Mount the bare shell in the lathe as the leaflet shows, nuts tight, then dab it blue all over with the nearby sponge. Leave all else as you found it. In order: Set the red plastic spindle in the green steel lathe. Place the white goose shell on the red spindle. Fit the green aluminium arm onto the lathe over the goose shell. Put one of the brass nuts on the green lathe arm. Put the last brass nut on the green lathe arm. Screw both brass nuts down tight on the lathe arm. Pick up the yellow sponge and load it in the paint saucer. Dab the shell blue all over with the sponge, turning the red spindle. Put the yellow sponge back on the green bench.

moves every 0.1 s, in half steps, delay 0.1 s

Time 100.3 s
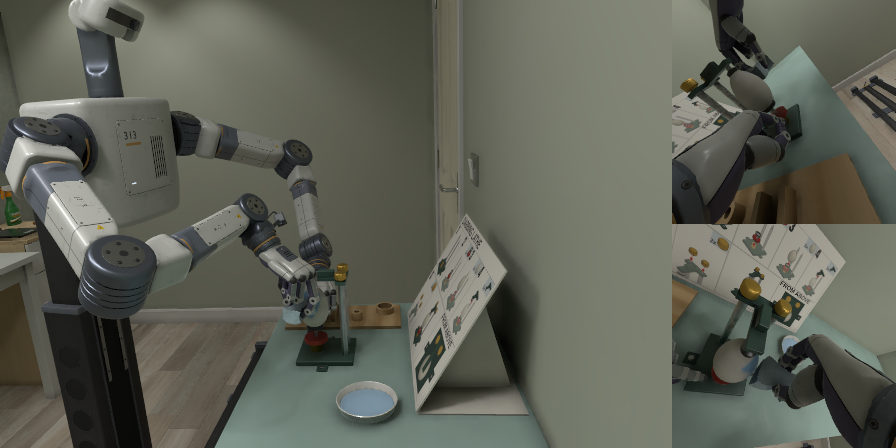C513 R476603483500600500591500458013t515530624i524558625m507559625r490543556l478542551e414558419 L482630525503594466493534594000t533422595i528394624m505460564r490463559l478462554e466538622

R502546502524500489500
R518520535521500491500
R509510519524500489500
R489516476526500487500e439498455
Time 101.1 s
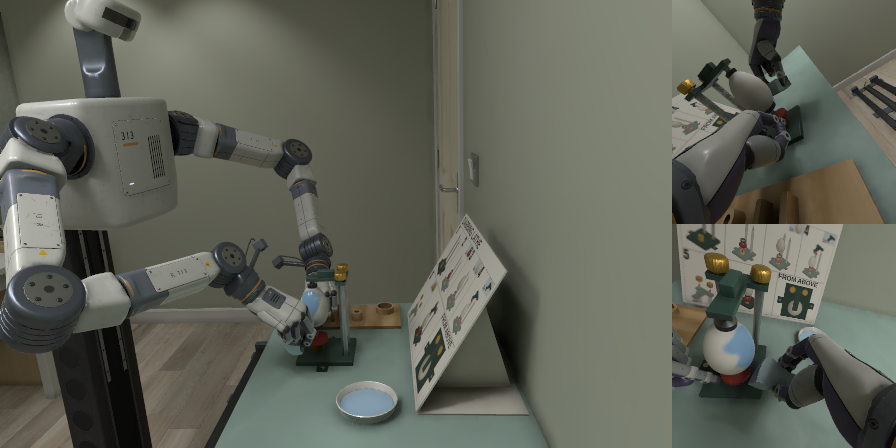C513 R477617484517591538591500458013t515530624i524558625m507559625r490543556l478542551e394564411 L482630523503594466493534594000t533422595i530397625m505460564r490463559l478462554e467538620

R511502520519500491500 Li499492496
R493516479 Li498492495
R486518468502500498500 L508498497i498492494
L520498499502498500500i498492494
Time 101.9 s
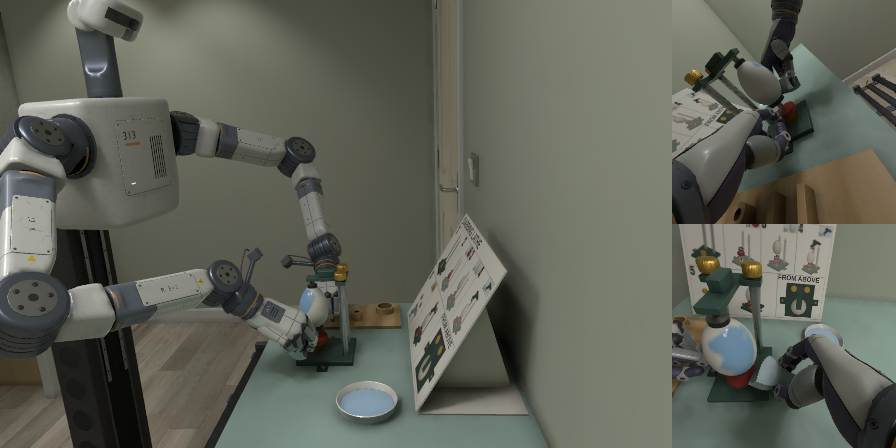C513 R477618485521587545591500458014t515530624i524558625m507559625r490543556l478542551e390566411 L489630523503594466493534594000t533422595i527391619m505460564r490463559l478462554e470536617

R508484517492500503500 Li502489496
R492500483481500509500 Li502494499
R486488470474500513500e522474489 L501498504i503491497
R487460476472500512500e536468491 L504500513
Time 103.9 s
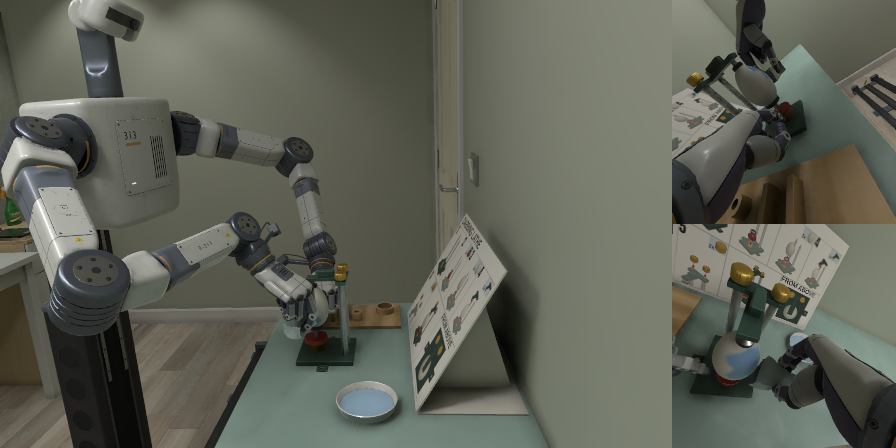C513 R476606482502600505591500458014t515530624i524558625m507559625r490543556l478542551e410560417 L483630526503594466493534594000t533422595i529390621m505460564r490463559l478462554e467537622

R514462530477500509500e568482548 L489500490
R524486548476500511500
R508492517481500509500
R489486478485500508500 L500500500
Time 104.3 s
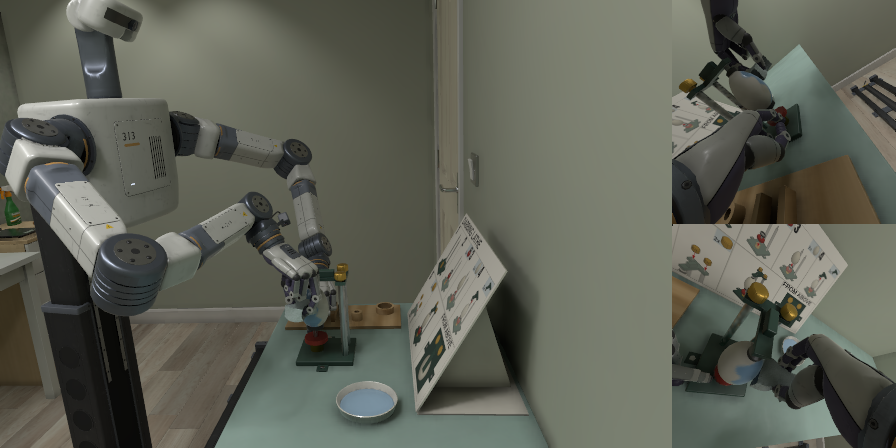C513 R478600487495599489591500458013t514530624i524558625m507559625r490543556l478542551e422557427 L482630525503594466493534594000t533422595i529390621m505460564r490463559l478462554e466538622

R490464483487500506500
R506448513487500506500
R520466543485500506500
R524496550485500506500
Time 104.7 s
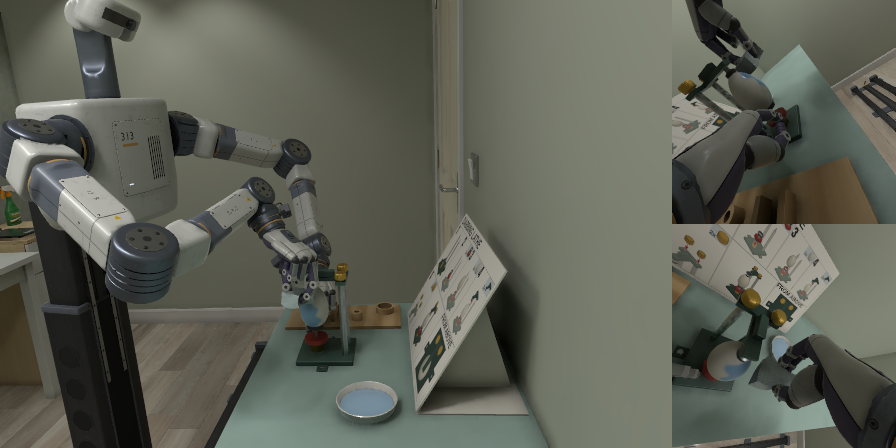C513 R479592488490597479591500458013t515530624i524558625m507559625r490543556l478542551e428553432 L481630524503594466493534594000t533422595i529390621m505460564r490463559l478462554e466538622

R506500513e516490518 L502500502
R486492468
R483494445500494500500
R494508443500486500500
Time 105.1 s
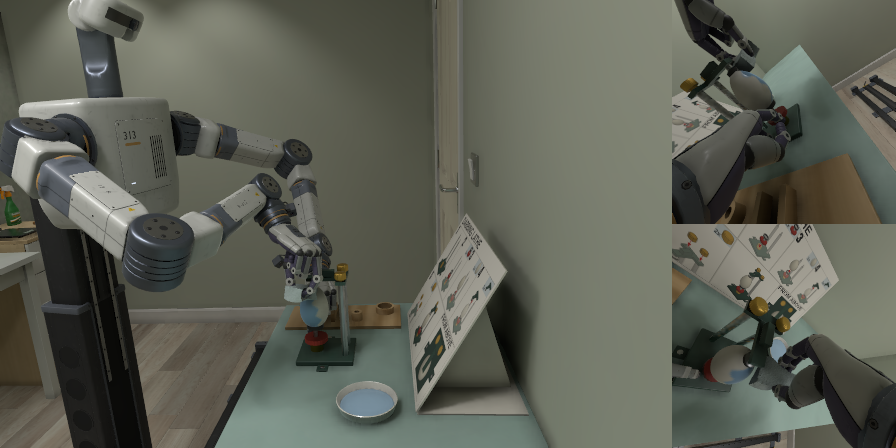C513 R478592485489596475592500460013t515530624i524558625m507559625r490543556l478542551e428551430 L482630525503594466493534594000t533422595i529390621m505460564r490463559l478462554e466538622

R522526440500468500500
R548540440498450500500
R561546436498442500500e457470432
R561548434500438500500e458470440
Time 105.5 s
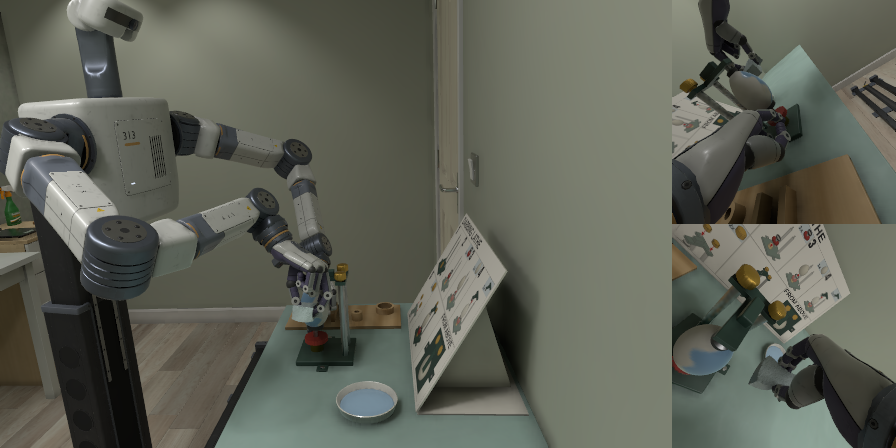C513 R487599471498596471600500491014t515530624i524558625m507559625r490543556l478542551e419547416 L482630525503594466493534594000t533422595i529390621m505460564r490463559l478462554e466538622

R559548433500438500500e460474450
R559548435500438500500e469478463
R561548436500438498500e481476473
R561548438500440498500e498472486
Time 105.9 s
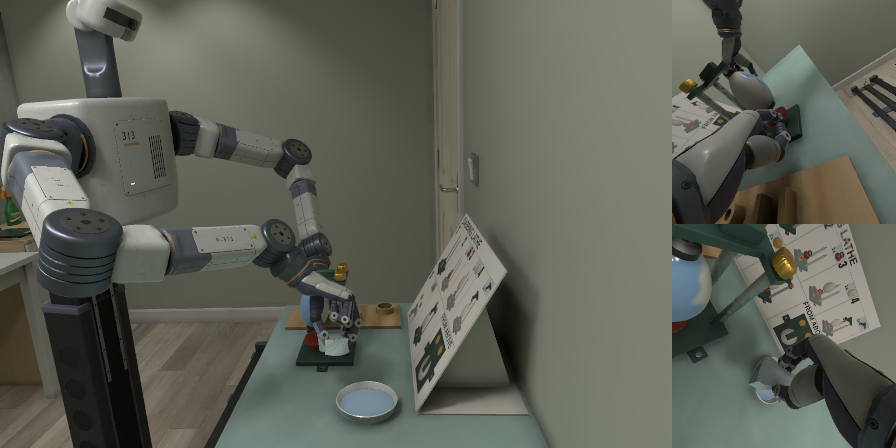C513 R500610457510595472593501537014t515530624i524558625m507559625r490543556l478542551e413541408 L482630525503594466493534594000t533422595i529390621m505460564r490463559l478462554e466538622

R549540448500450498500
R540532459500460498500
R533530466500464498500
R528532471500474498500
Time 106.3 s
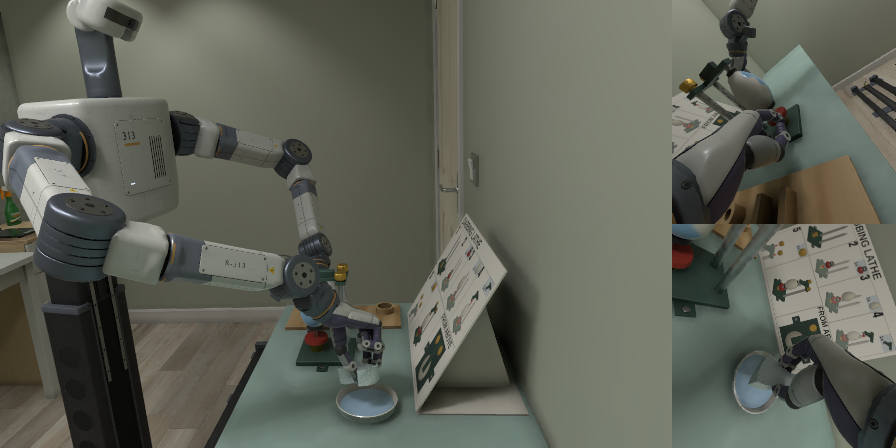C513 R509618447519595477576500565014t515530624i524558625m507559625r490543556l478542551e417536408 L482630525503594466493534594000t533422595i529390621m505460564r490463559l478462554e466538622

R519540482500486498500
R507538493
R500528498
R500514500
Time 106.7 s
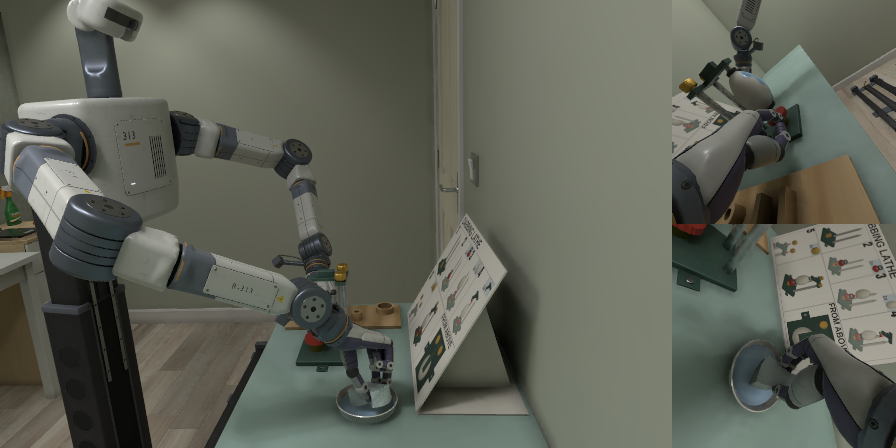C513 R512625445522595478572500570014t515530624i524558625m507559625r490543556l478542551e419539412 L482630525503594466493534594000t533422595i529390621m505460564r490463559l478462554e466538622

hold
hold
hold
hold
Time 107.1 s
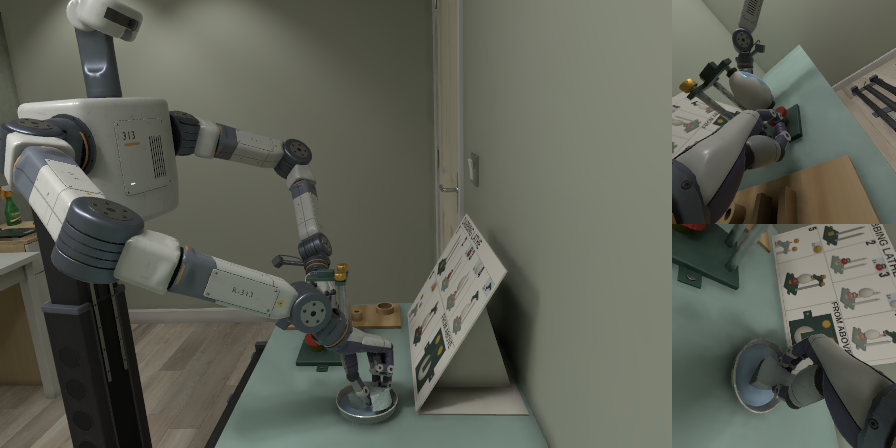C513 R512626445522595478572500570014t515530624i524558625m507559625r490543556l478542551e419540412 L482630525503594466493534594000t533422595i529390621m505460564r490463559l478462554e466538622

hold
hold
R500496500 L500500498
R500476500e501478492 L503500490
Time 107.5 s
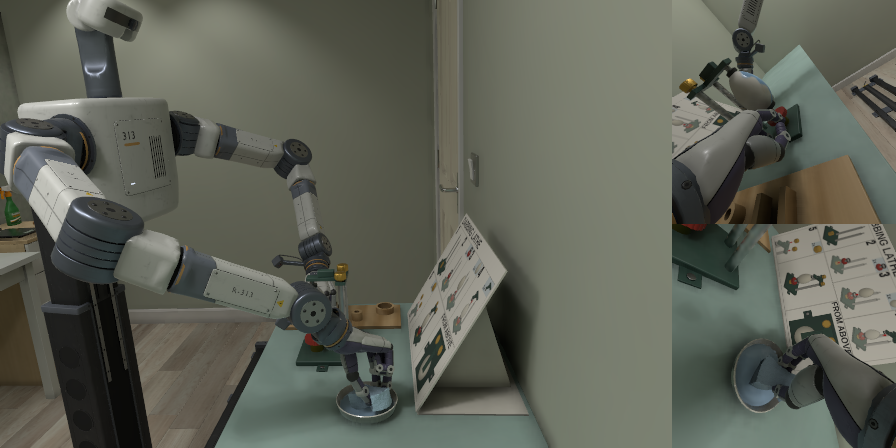C513 R512625445522595478572500570014t515530624i524558625m507559625r490543556l478542551e419540412 L482630525503594466493534594000t533422595i529390621m505460564r490463559l478462554e466538622

R496454503500502500500e498470484 L508502485
R484454516500514502500e487480480 L508502489
R474466529500526502500 L505500495500500500500
R471470532500532500500 Li498496499
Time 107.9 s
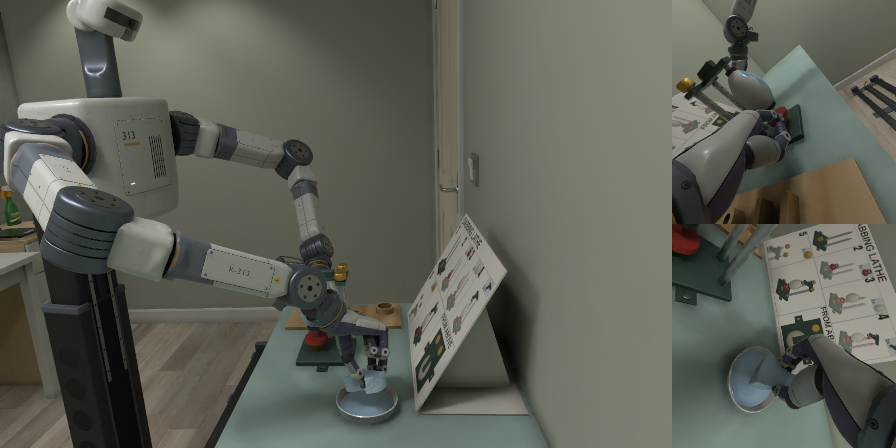C513 R509617449519595476578501562014t515530624i524558625m507559625r490543556l478542551e416536408 L483630523503594466493534594000t533422595i530395623m505460564r490463559l478462554e467539620

R466468540502538500500 L506500497i498495499
R453462552502550500500 L516500500i498494498
R445454561502558500500 L526498500i498493498
R443450565502562500500 L531498498i498492497
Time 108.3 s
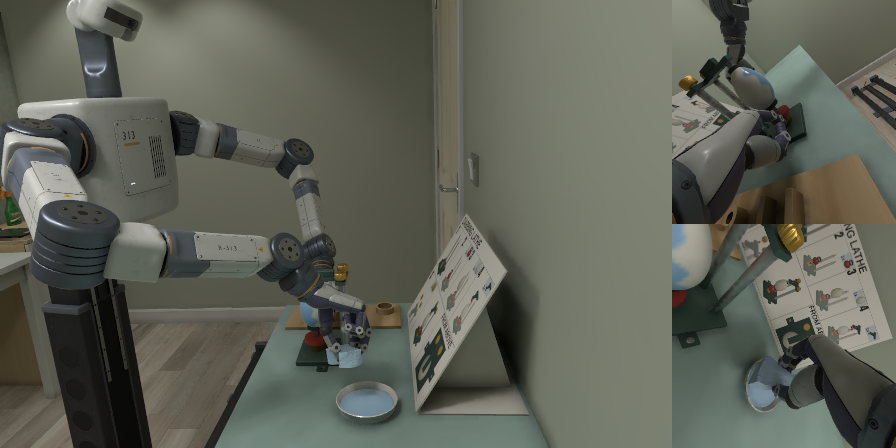C513 R498608460509596472595500532014t515530624i524558625m507559625r490543556l478542551e413541408 L486631523503594466493534594000t533422595i528395623m505460564r490463559l478462554e469537619

R441452567500562500500 L523498495i499491497
R441454567500562500500e542520548 L511500495
R441454567502562502500e551518559 L506498501i501491496
R438454568502562502500e553522570 L507498511
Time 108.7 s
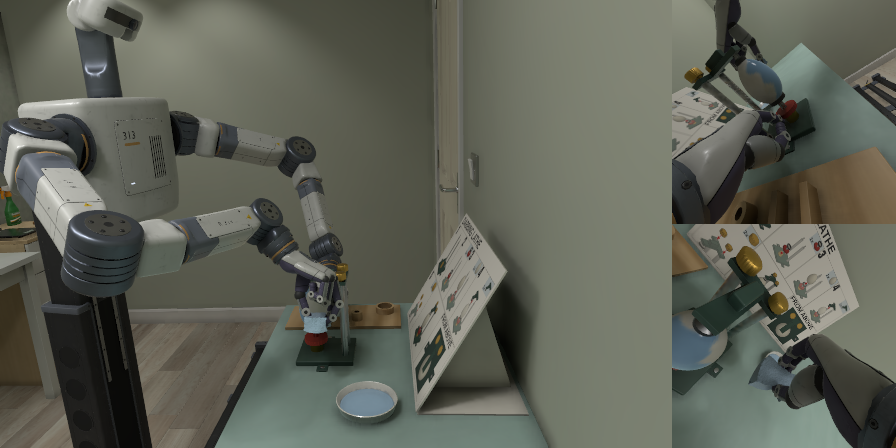C513 R485597474497596473599499485014t515530624i524558625m507559625r490543556l478542551e421546417 L489631524502594466493534594000t533422595i526391622m505460564r490463559l478462554e470536617

R449462564499552504500 L504498517i502493497
R472476557499534504500 L490500517i502497499
R497492552499516504500 L476502511i501504502
R513506552500506502500 L469502504i500506502
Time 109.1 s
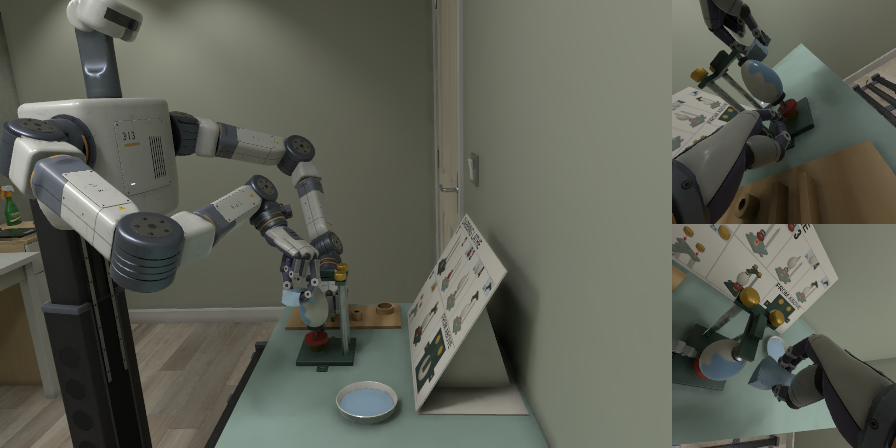C513 R478592486489596475591500459014t515530624i524558625m507559625r490543556l478542551e429550431 L487630527502594466493534594000t533422595i529385619m505460564r490463559l478462554e468536620

R512510532502502500500 L470500496i500505502
R493502489508500497500 L473500488
R481508459513498494500 L482500485
R480538455515500494500e451512441 L489500490
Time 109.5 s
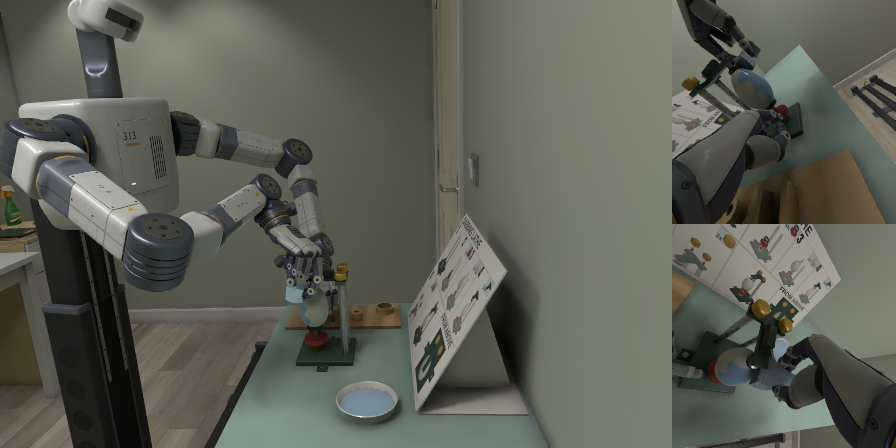C513 R478593486491598480591500458013t515530624i524558625m507559625r490543556l478542551e427552429 L482631525502594466493534594000t533422595i529390621m505460564r490463559l478462554e466538622

R491550479515500494500
R508536517513500494500
R511514526515500494500
R496506487517500492500
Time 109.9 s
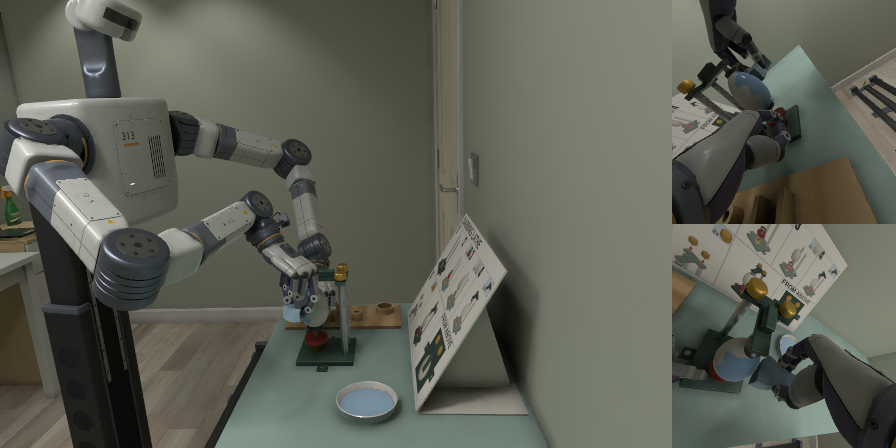C513 R478601487495600491591501458013t514530624i524558625m507559625r490543556l478542551e422556426 L481630525502594466493534594000t533422595i529390621m505460564r490463559l478462554e466539622

R481516459522500489500
R482540465524500489500
R497548494524500489500
R514528528522500489500
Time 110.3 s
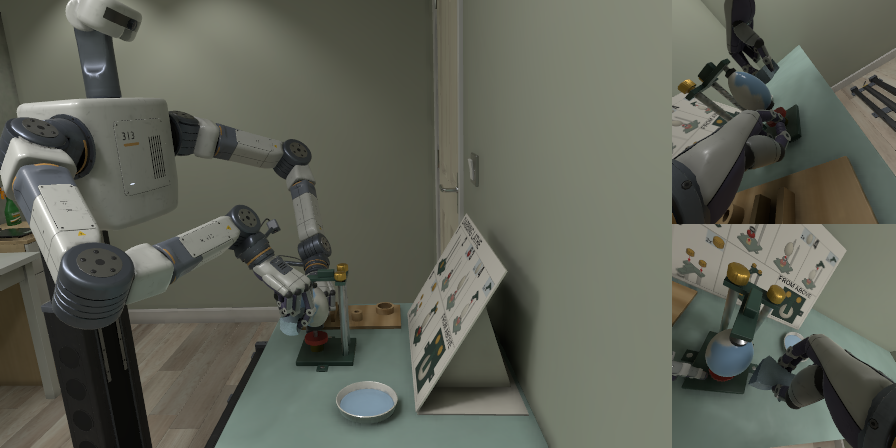C513 R476608482503600508591500458014t515530624i524558625m507559625r490543556l478542551e409559416 L481630524503594466493534594000t533422595i529390621m505460564r490463559l478462554e466539622

R514512528522500489500
R495514489526500489500
R482528465528500488500 L501498494
R489546478528500486500 L506498485
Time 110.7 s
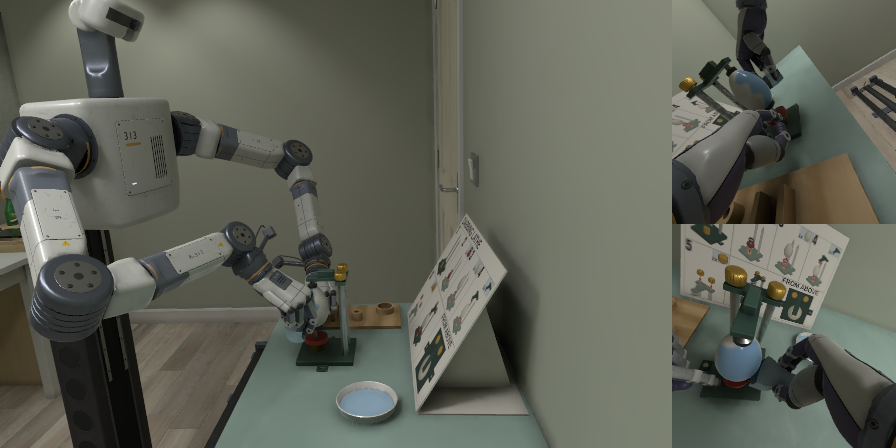C513 R476612483512596526591500458013t515530624i524558625m507559625r490543556l478542551e399562412 L482630524502594466493534594000t533422595i529390621m505460564r490463559l478462554e466539622

R503544508528500486500 L510500485
R518518535528500488500
R516502528523500491500
R497510490 Li498494498
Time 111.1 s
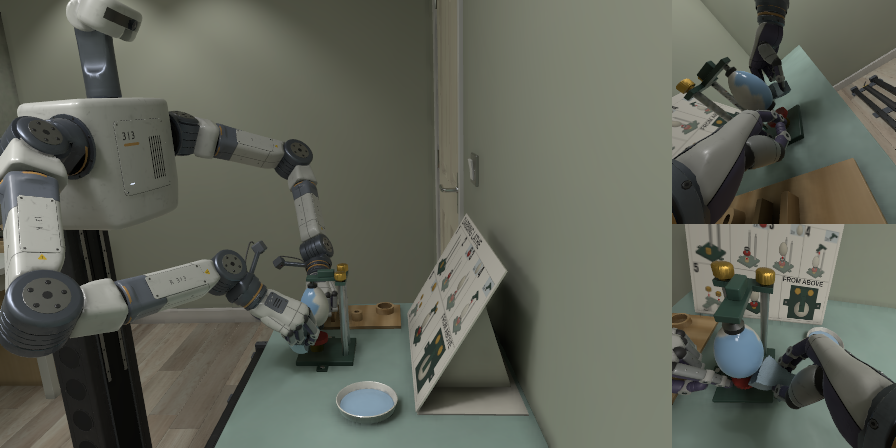C513 R479617487520587544591500459013t514530624i524558625m507559625r490543556l478542551e393566412 L483631523502594466493534594000t533422595i530394623m505460564r490463559l478462554e467539620

R484518470 L506498497
R489512478 L516498498i497493498
L526500500i498492497
L531500496i498492497
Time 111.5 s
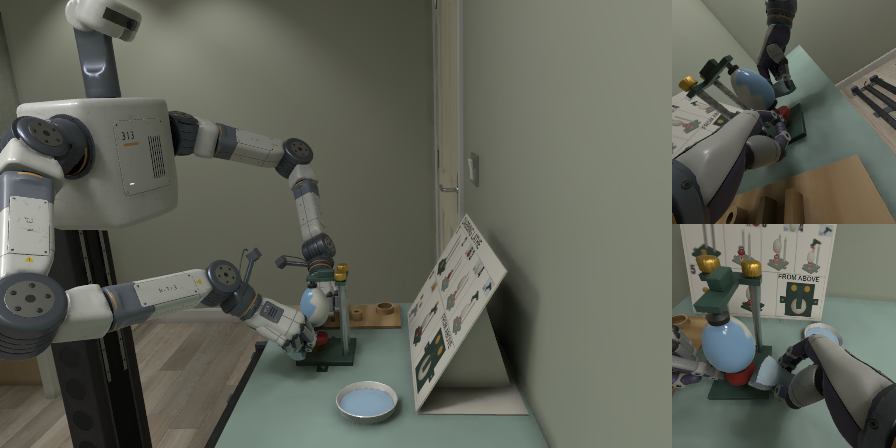C513 R476619483520587546591500459014t515530624i524558625m507559625r490543556l478542551e389566410 L486630524503594466493534594000t533422595i528394623m505460564r490463559l478462554e469537619

R507496509 L525498493i499492497
R514482528e526504516 L511498493500500500500i500491496
R511480526496500501500e530500514 Li501491496
R495496491483500506500e518492500
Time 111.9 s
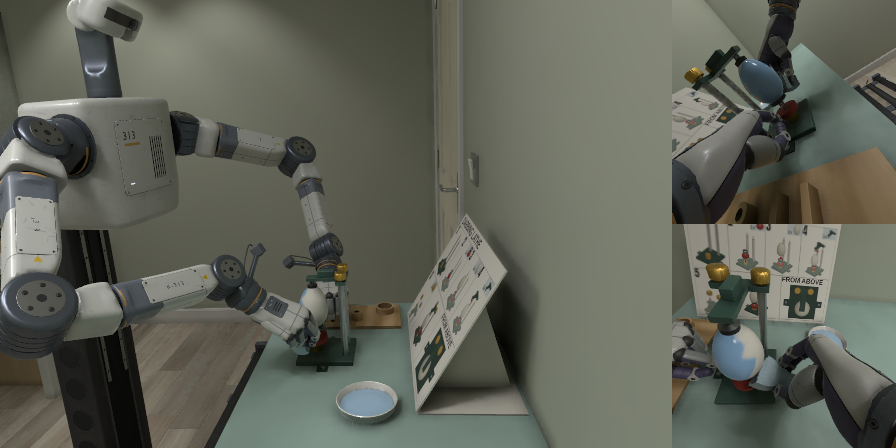C513 R478617487520587544591500458013t514530624i524558625m507559625r490543556l478542551e393566412 L489631523503594466493534594000t533422595i525392622m505460564r490463559l478462554e470536617

R486494470476500511500e513482492 L500498502
R488468472474500513500e527474492 L505498511i503492497
R492456485476500511500 L506498513
R497474496 L505500511i504496498
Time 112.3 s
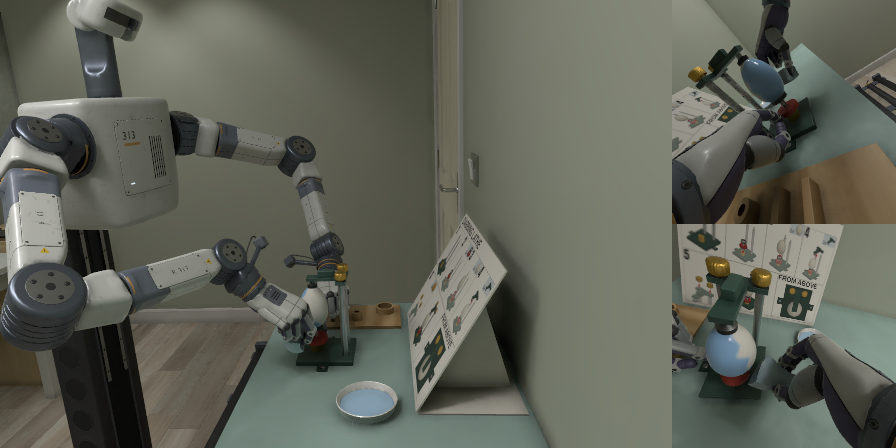C513 R476612481513595528591500458014t515530624i524558625m507559625r490543556l478542551e398562411 L490630525503594466493534594000t533422595i528384619m505460564r490463559l478462554e470536618

R500494500 Li501504502
R500500500 Li500506503
Li499506503
R507496511496500503500 L494500501
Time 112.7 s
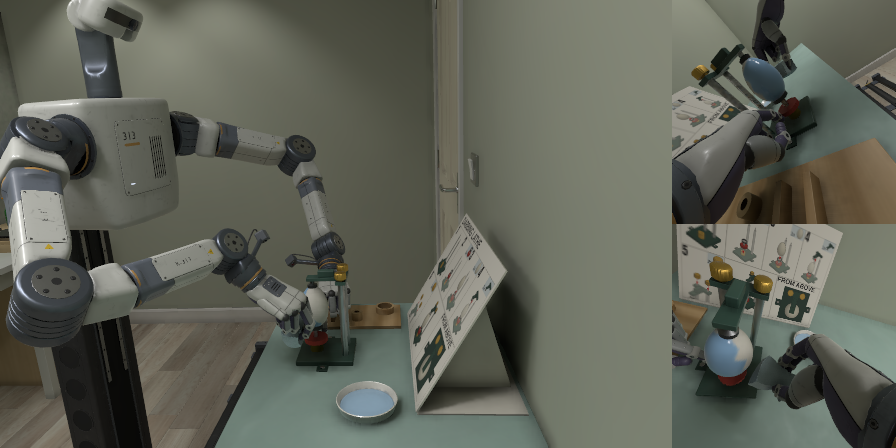C513 R476611481512596526591500458014t515530624i524558625m507559625r490543556l478542551e398561411 L490630526503594466493534594000t533422595i529389621m505460564r490463559l478462554e470535618

R518486535483500508500 L485500506
R516484534476500511500 L477500509
R498490498474500511500 L473502506
R485484474476500511500 L470500496
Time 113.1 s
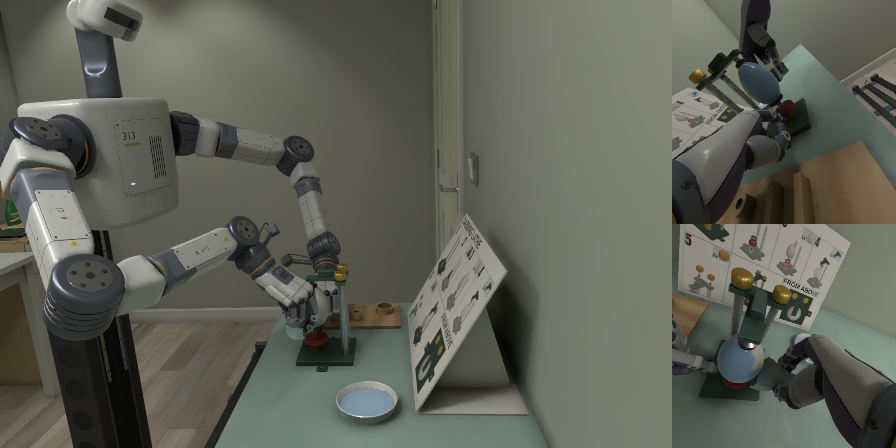C513 R477609485505599512591500458013t514530624i524558625m507559625r490543556l478542551e408561417 L486631527503594466493534594000t533422595i529390622m505460564r490463559l478462554e468536621

R490460483478500511500e534474505 L470498486
R505452511479500509500 L480498485
R520470543476500511500 L493502493
R519490539478500511500
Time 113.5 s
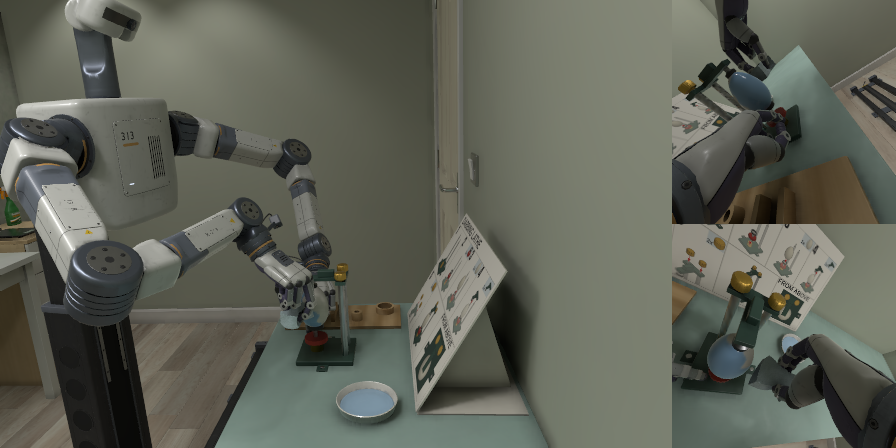C513 R477601485497600495591500458014t515530624i524558625m507559625r490543556l478542551e419558424 L481630524503594466493534594000t533422595i529390622m505460564r490463559l478462554e466539622

R499492496483500508500
R487478474485500506500
R497454496487500506500
R512454528487500506500e547474541
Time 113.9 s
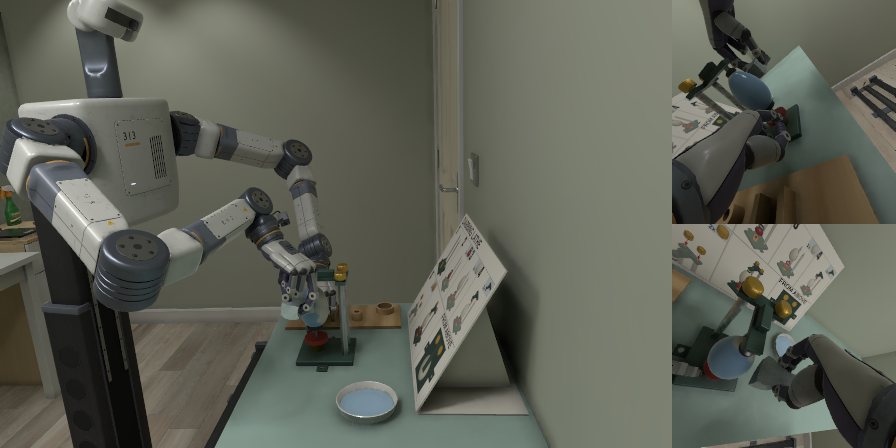C513 R477595484492598483591500458013t515530624i524558625m507559625r490543556l478542551e424555427 L481630524503594466493534594000t533422595i529390622m505460564r490463559l478462554e466539622

R524480550485500506500
R517498537487500506500
R497496494
R484492457500496500500
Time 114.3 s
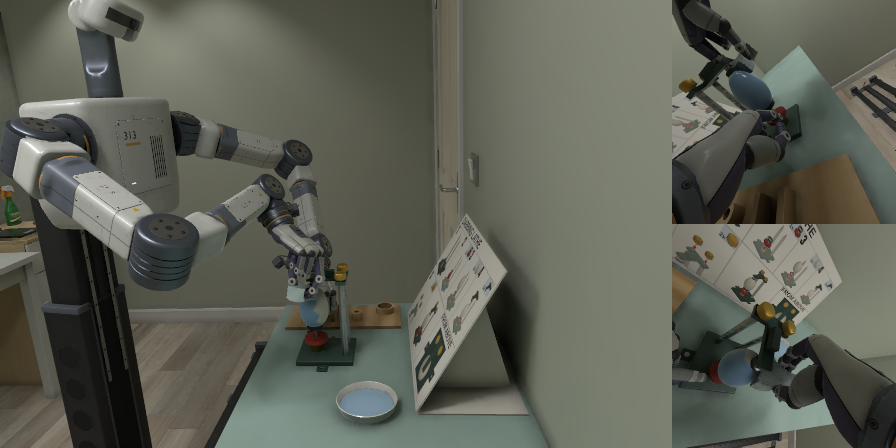C513 R479592490488596475591500458013t514530624i524558625m507559625r490543556l478542551e430552435 L482631525502594466493534594000t533422595i529390622m505460564r490463559l478462554e466539622

R486500442500492500500
R506514442500480500500
R534532442500460500500
R555544439498446500500e455470427
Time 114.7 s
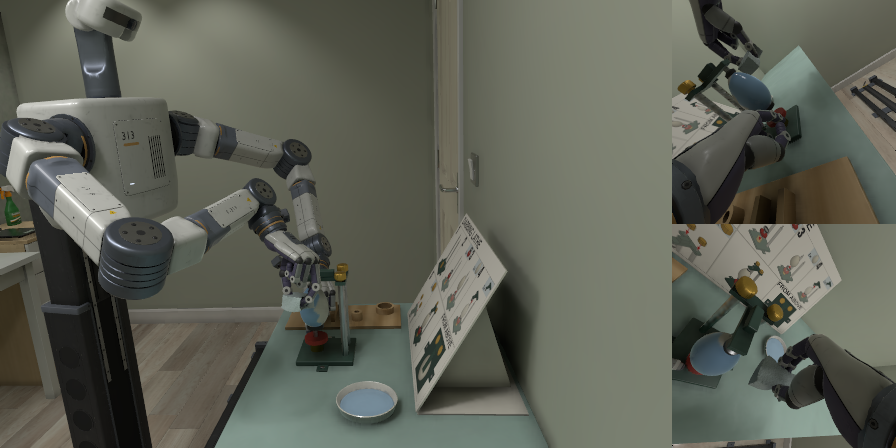C513 R481595477492596473597500474014t515530624i524558625m507559625r490543556l478542551e422550422 L481630524503594466493534594000t533422595i529390622m505460564r490463559l478462554e466539622

R561548436498440498500e456468434
R561548434500438498500
R561548434500438500500
R561548436500438500500
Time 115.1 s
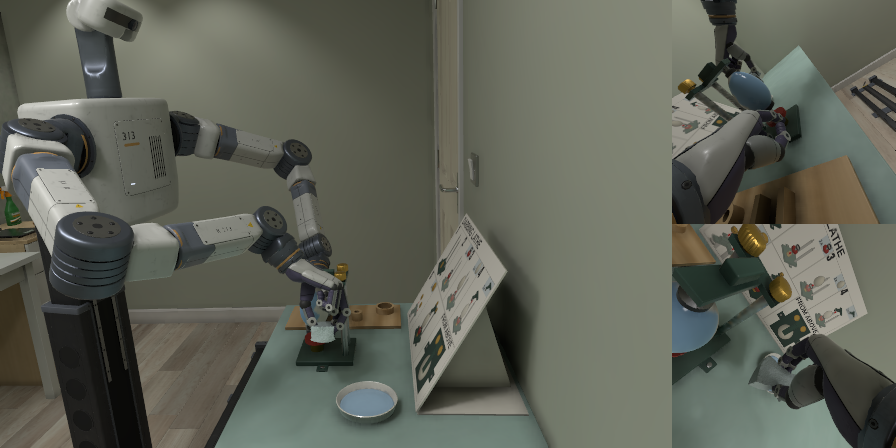C513 R495606462505596471598501519014t515530624i524558625m507559625r490543556l478542551e414544410 L481630524503594466493534594000t533422595i529390622m505460564r490463559l478462554e466539622

R561550436500438500500
R554546441500444498500e505470491
R545536452500454498500
R535530462500462498500
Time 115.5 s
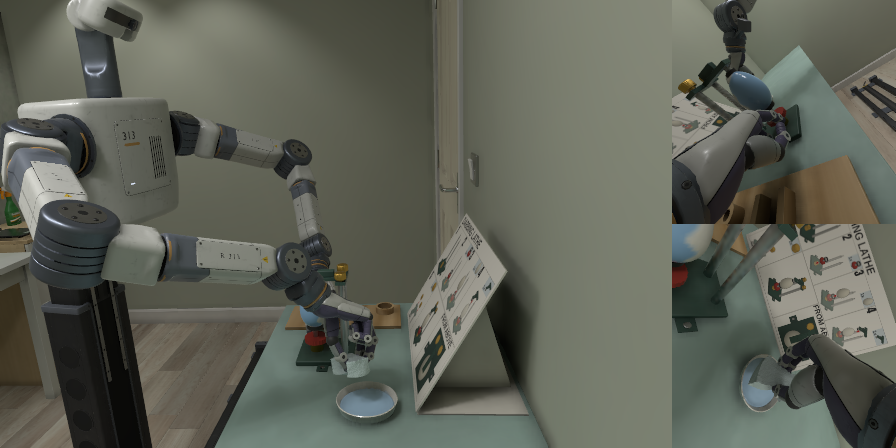C513 R507615450516595475582501557014t515530624i524558625m507559625r490543556l478542551e415538407 L481630524503594466493534594000t533422595i529390622m505460564r490463559l478462554e466539622

R530530470500466498500
R523536477500478498500
R514542486
R505536495
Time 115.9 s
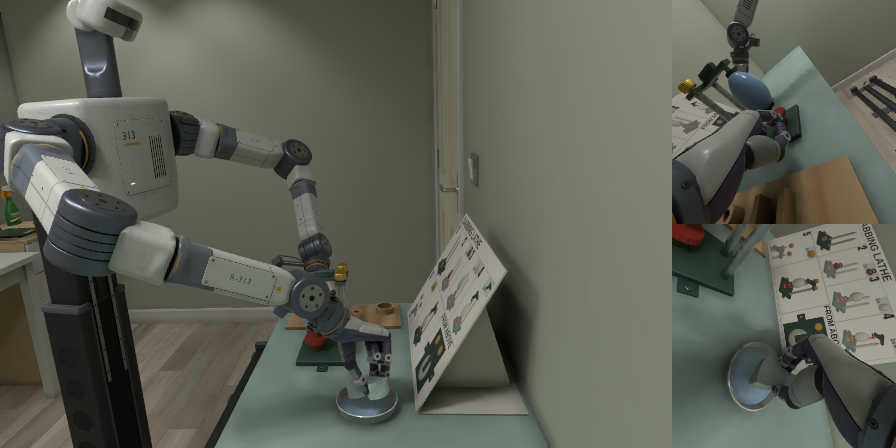C513 R512623445521595478572500570014t515530624i524558625m507559625r490543556l478542551e418538411 L481630524503594466493534594000t533422595i529390622m505460564r490463559l478462554e466539622

R500522500
R500510500
hold
hold
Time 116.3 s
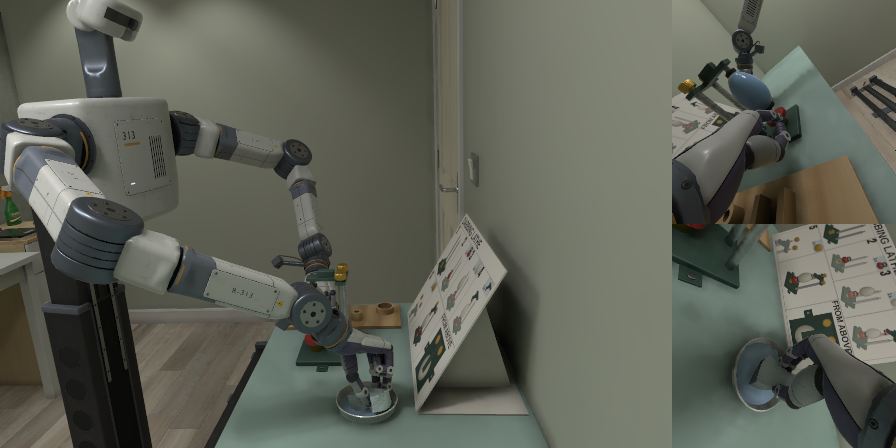C513 R512626445521595478572500570014t515530624i524558625m507559625r490543556l478542551e419540412 L481630524503594466493534594000t533422595i529390622m505460564r490463559l478462554e466539622

hold
hold
hold
hold
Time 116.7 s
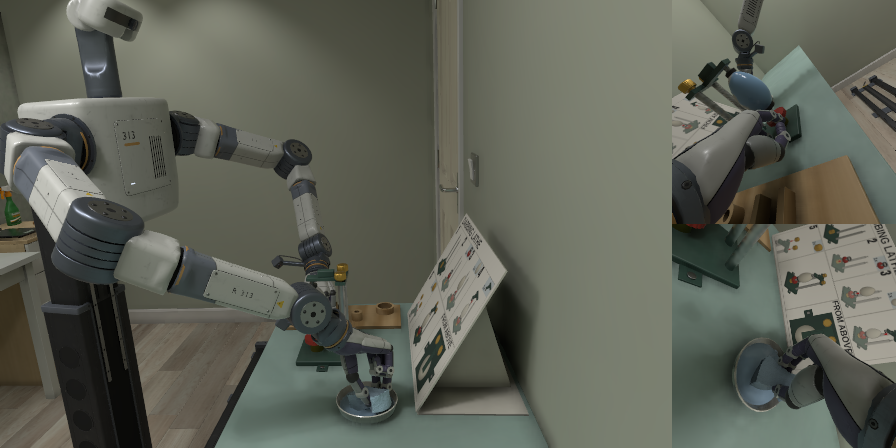C513 R512626445521595478572500570014t515530624i524558625m507559625r490543556l478542551e419540412 L481630524503594466493534594000t533422595i529390622m505460564r490463559l478462554e466539622

R500474502 L505500493
R495450505 L510500485
R484452516500512500500 L508498489
R474466527500526502500 Li499498499
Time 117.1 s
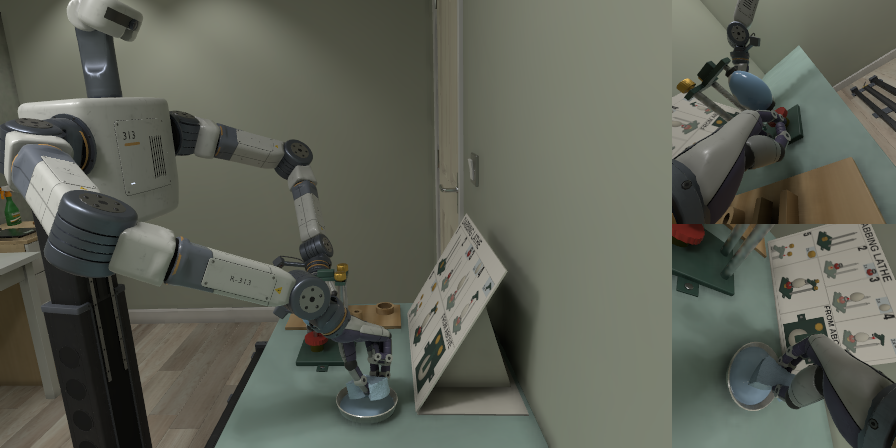C513 R510618447520595477574500567014t515530624i524558625m507559625r490543556l478542551e417536409 L482630523502594466494534594000t533422595i530394623m505460564r490463559l478462554e467539620

R471470532500532500500 Li498497499
R466468540502538500500 L506500497i498496498
R453460552502550500500 L518500500i498494498
R445452563502560500500 L526500501
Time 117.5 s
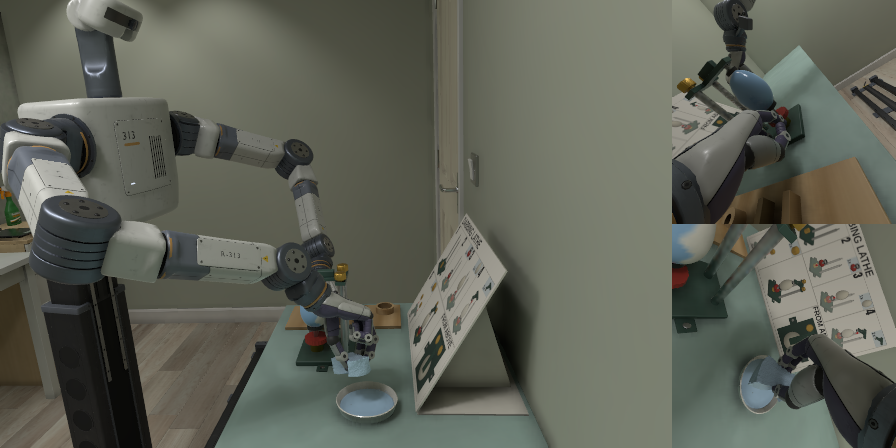C513 R502611456512596473590500543014t515530624i524558625m507559625r490543556l478542551e413540407 L484630523503594466494534594000t533422595i528396623m505460564r490463559l478462554e468538619

R443450567502562500500 L529500498i499492497
R443452567500562500500 L523498495i500492497
R440454569500562500500e544520548 L513498496i501491496
R439454566502562502500e551518559 L506498501
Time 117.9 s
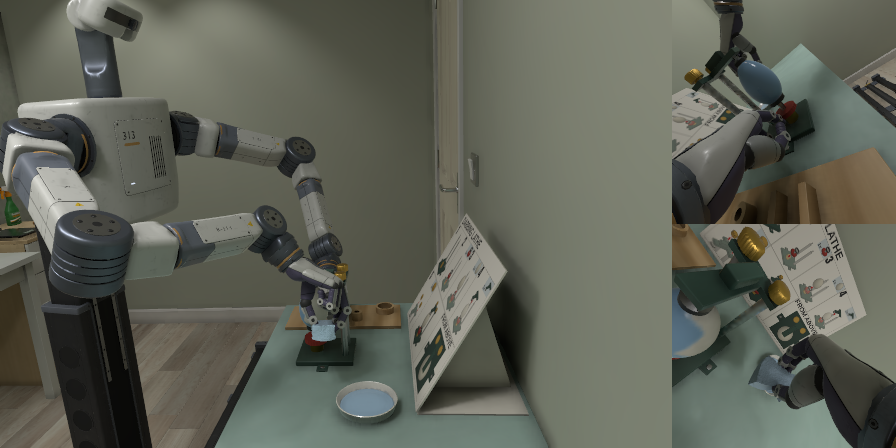C513 R488600470500596472600499497014t515530624i524558625m507559625r490543556l478542551e418545414 L489631523503594466493534594000t533422595i527393622m505460564r490463559l478462554e470536617

R441454567502560502500e551522569 L507498511i501492497
R451462564500552502500e548522575 L504498517
R474476557499534504500 L490500517i501498500
R497492552499516504500 L476502511i500504502
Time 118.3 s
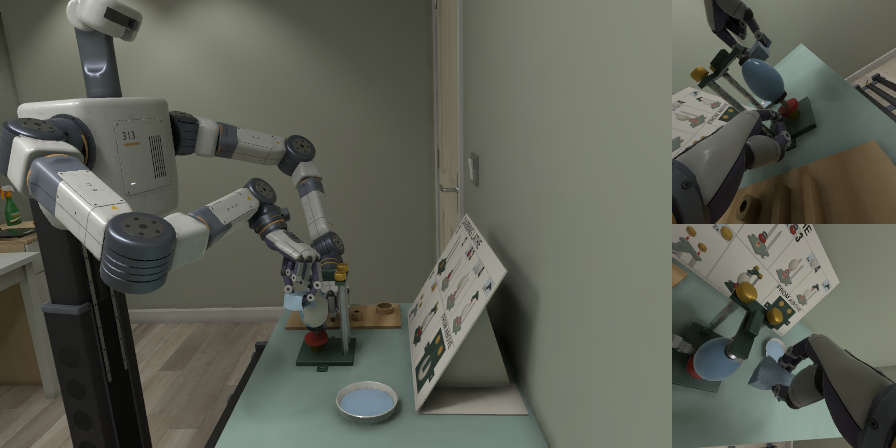C513 R478592484490596475592499461014t515530624i524558625m507559625r490543556l478542551e428550428 L489630526503594466493534594000t533422595i529385619m505460564r490463559l478462554e469535619

R513506552500506502500 L471502504i500505502
R510510532502502500500 L470500496
R494502487506500497500 L471500488
R481508459513498496500 L480498485
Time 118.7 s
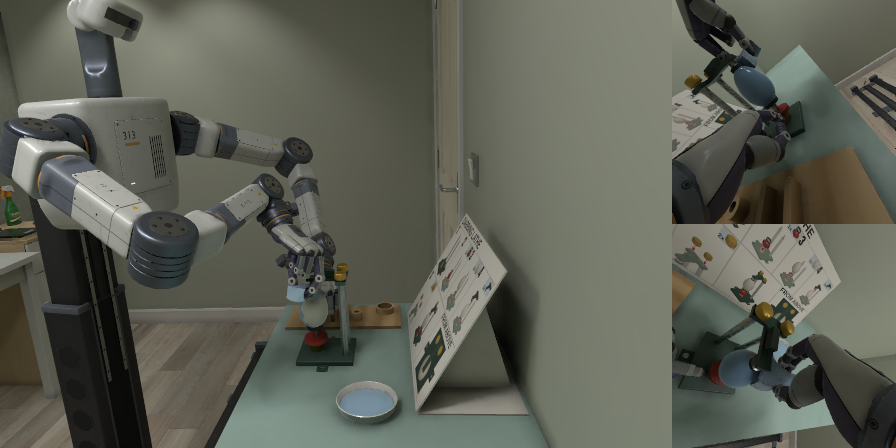C513 R479592489490597477591500458013t514530624i524558625m507559625r490543556l478542551e430551433 L483630526503594466493534594000t533422595i528390621m505460564r490463559l478462554e466538622

R480538455515500494500
R491550479515500494500e462518465
R508536519513500494500e488514498
R513516526515500492500 L502502502
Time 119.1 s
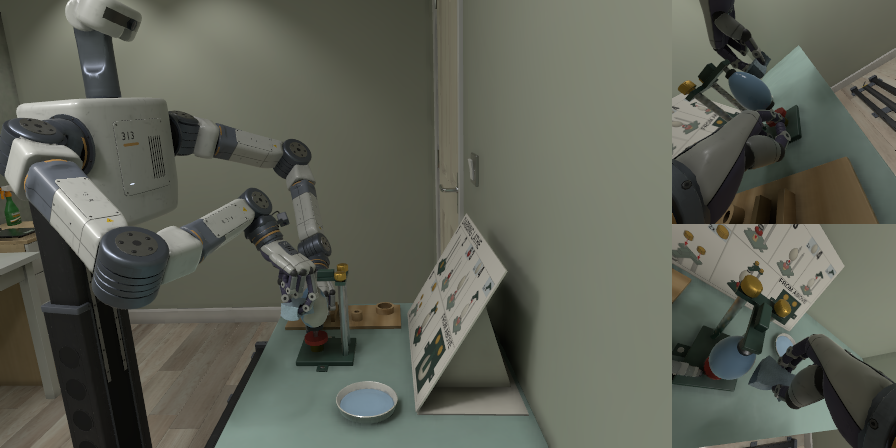C513 R478600485494599488591500458013t515530624i524558625m507559625r490543556l478542551e422555426 L481630524503594466493534594000t533422595i528390621m505460564r490463559l478462554e466538622

R495506489519500491500
R481514461521500491500
R484540466521500491500e431526454
R497548494524500489500
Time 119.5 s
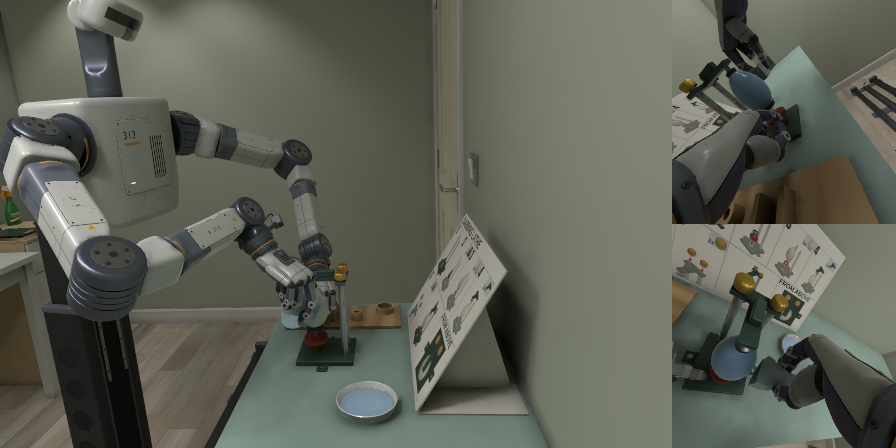C513 R476605482501600503591500458013t515530624i524558625m507559625r490543556l478542551e411558418 L481630524503594466493534594000t533422595i528390621m505460564r490463559l478462554e466539622

R512528528522500489500
R514510528522500489500
R495514489526500489500
R484528466528500488500 L501500496
